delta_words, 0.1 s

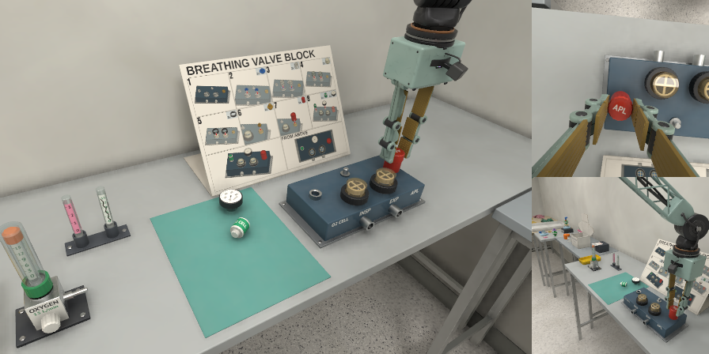R 316 402 704, 0 100 0, -89 0 -46, 39. Base. Camera 512, 2 57 82, 100 -4 0

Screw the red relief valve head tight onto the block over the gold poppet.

R right 0 tipaway 0 open 11 B500500500
